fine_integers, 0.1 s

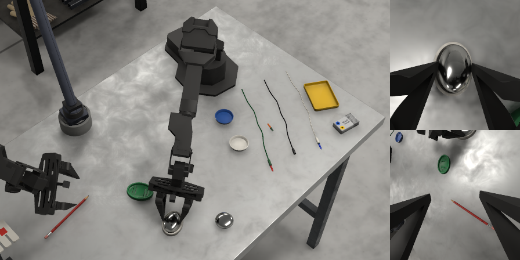R 331 -167 1031, 3 58 -81, 71 -58 -39, 66. L 467 45 873, 33 -39 -86, -77 -64 0, 44. Camera 1209 -443 2373, -50 38 -78, 59 81 2
33141,-16730,103082,-23662,-9760,-3528,6600,46721,4455,87260,25593,-12041,7124,4417

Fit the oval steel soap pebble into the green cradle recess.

33148,-16711,103083,-23661,-9760,-3532,6600,46326,4640,87587,25545,-12397,6865,3919
